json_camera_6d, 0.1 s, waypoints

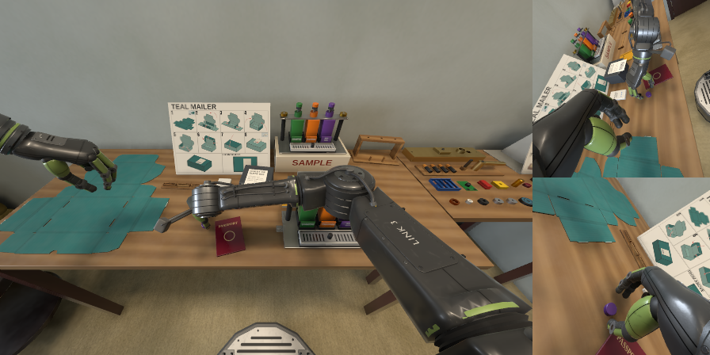R -207 137 581, -2 71 70, -60 -57 56, 45, tips 15 17 124, 24 77 125, 6 77 125, -10 40 66, -22 39 60. L -396 18 419, 0 73 68, -88 32 -34, 14, tips 15 -32 124, 23 -61 126, 7 -61 125, -10 -40 66, -21 -39 59. Base. Head 0 43. Camera 538, 0 -73 -68
{"right": {"position": [-0.207, 0.137, 0.581], "rotation": [-0.796, 0.413, -0.442, -0.605, -0.570, 0.556], "gripper": 0.045, "thumb": [0.015, 0.017, 0.124], "index": [0.024, 0.077, 0.125], "middle": [0.006, 0.077, 0.125], "ring": [-0.010, 0.040, 0.066], "little": [-0.022, 0.039, 0.060]}, "left": {"position": [-0.396, 0.018, 0.419], "rotation": [0.470, 0.604, -0.644, -0.883, 0.323, -0.342], "gripper": 0.014, "thumb": [0.015, -0.032, 0.124], "index": [0.023, -0.061, 0.126], "middle": [0.007, -0.061, 0.125], "ring": [-0.010, -0.040, 0.066], "little": [-0.021, -0.039, 0.059]}, "base": [0.000, 0.000, 0.000], "head": [0.000, 0.749]}

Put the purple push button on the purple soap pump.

{"right": {"position": [-0.207, 0.137, 0.583], "rotation": [-0.796, 0.414, -0.441, -0.605, -0.572, 0.554], "gripper": 0.045, "thumb": [0.015, 0.017, 0.124], "index": [0.024, 0.077, 0.125], "middle": [0.006, 0.077, 0.125], "ring": [-0.010, 0.040, 0.065], "little": [-0.021, 0.039, 0.059]}, "left": {"position": [-0.395, 0.018, 0.419], "rotation": [0.470, 0.603, -0.644, -0.882, 0.323, -0.342], "gripper": 0.014, "thumb": [0.015, -0.032, 0.124], "index": [0.023, -0.062, 0.125], "middle": [0.006, -0.061, 0.124], "ring": [-0.010, -0.040, 0.066], "little": [-0.021, -0.039, 0.059]}, "base": [0.000, 0.000, 0.000], "head": [0.002, 0.749]}
